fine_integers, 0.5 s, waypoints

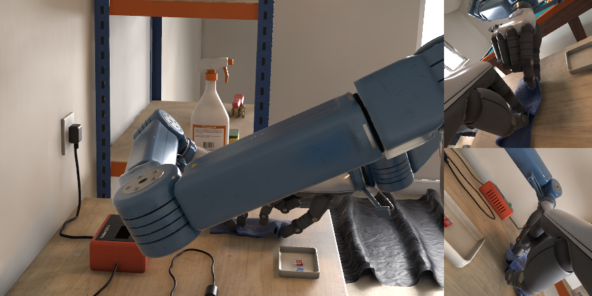R 591 65 35, 55 20 -81, 47 73 49, 17, tips 21 39 177, 22 94 178, 9 61 106, -14 57 94, -30 55 84. L 672 109 31, -3 -26 -97, 30 92 -26, 0, tips 21 -53 178, 23 -75 179, 9 -64 89, -14 -61 80, -31 -60 72. Camera -475 1171 589, 73 -64 -24, -66 -75 3
59149,6549,3517,8571,24630,5249,1736,2111,3874,17672,2153,9351,17812,885,6129,10560,-1397,5735,9372,-2991,5539,8447,67236,10888,3111,4784,30673,-4115,0,2143,-5289,17783,2340,-7461,17882,890,-6390,8902,-1404,-6104,7950,-3129,-5959,7202

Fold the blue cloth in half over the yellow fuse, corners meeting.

59052,6326,3718,8578,24629,5261,1755,2129,3774,17636,2121,9343,17771,866,6177,10527,-1407,5742,9291,-2988,5536,8400,67217,10924,3086,4786,30671,-4114,0,2243,-7435,17092,2656,-5602,17223,891,-6400,8903,-1422,-6139,7932,-3078,-5959,7203
